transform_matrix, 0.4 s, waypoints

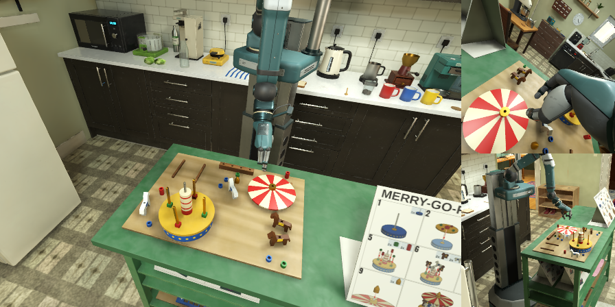R 441 265 1047, -1 14 -99, 92 38 4, 15, tips 15 26 124, 16 69 125, 6 43 74. Base. Camera 1016 509 1543, -67 -44 -60, -58 81 5
matrix: -0.386 0.922 -0.013 0.441 0.913 0.384 0.138 0.265 0.132 0.042 -0.990 1.047; gripper: 0.015; thumb: 0.015 0.026 0.124; index: 0.016 0.069 0.125; middle: 0.006 0.043 0.074
base: 0.000 0.000 0.000

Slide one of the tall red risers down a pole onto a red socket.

matrix: -0.508 0.856 -0.101 0.312 0.837 0.518 0.176 0.302 0.203 0.005 -0.979 0.986; index: 0.015 0.068 0.125; middle: 0.007 0.043 0.074
